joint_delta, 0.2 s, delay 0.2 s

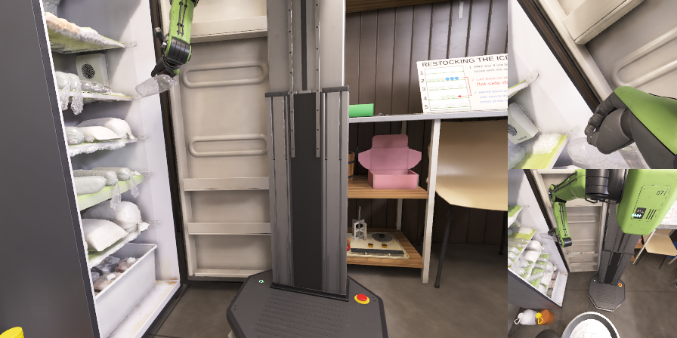R joints -65 51 109 -114 -129, -61 -574 1065, -1 -94 -35, -99 -4 14, 0, tips 14 49 121, 21 56 124, 4 61 126, -13 61 121. Torso joints 913. Base. Camera 818 150 882, -92 -35 -19, -35 94 -5

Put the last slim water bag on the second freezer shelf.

R500500501499500500t504512494i499492497m501492497r500499500 B500500500
